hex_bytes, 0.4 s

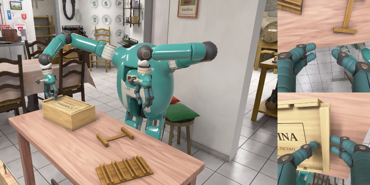R -514 495 1303, 14 99 -10, -81 17 57, 25, tips 0 -21 146, 12 21 147, -12 20 146. L 29 393 987, -1 100 -1, -58 0 82, 31, tips 0 25 145, 12 -23 147, -12 -24 147. Base. Camera 1441, 1 33 95, 100 -3 0

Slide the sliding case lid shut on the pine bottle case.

803727827800800800CDA800800800800800800800800800800800800800800800C1A800800800800800800800800800800800800
